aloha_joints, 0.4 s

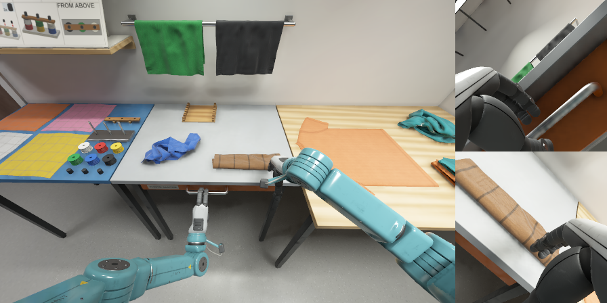R joints 45 32 -47 118 18 -91 53, 515 -151 817, 1 0 -100, 100 -1 1, 96, tips 15 -10 124, 21 103 125, 4 104 125. L joints 40 4 -101 37 -77 -90 147, 543 88 681, 96 -1 -27, -27 0 -96, 32, tips 15 -24 124, 21 -70 125, 4 -70 125. Torso joints 234. Base. Head 0 45. Camera 180 0 1291, 71 0 -71, 0 -100 0
[0.700, 0.068, -1.761, 0.653, -1.351, -1.564, 2.573, 0.33, 0.015, -0.024, 0.124, 0.021, -0.070, 0.125, 0.004, -0.070, 0.125, 0.785, 0.551, -0.814, 2.052, 0.318, -1.593, 0.920, 1.00, 0.015, -0.010, 0.124, 0.021, 0.103, 0.125, 0.004, 0.104, 0.125, 0.234, 0.000, 0.000, 0.000, 0.001, 0.785]

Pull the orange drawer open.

[0.708, 0.030, -1.755, 0.572, -1.348, -1.537, 2.615, 0.33, 0.015, -0.024, 0.124, 0.021, -0.071, 0.126, 0.004, -0.070, 0.125, 0.785, 0.551, -0.813, 2.052, 0.318, -1.593, 0.920, 1.00, 0.015, -0.011, 0.124, 0.021, 0.104, 0.125, 0.004, 0.105, 0.126, 0.234, 0.000, 0.000, 0.000, 0.003, 0.784]
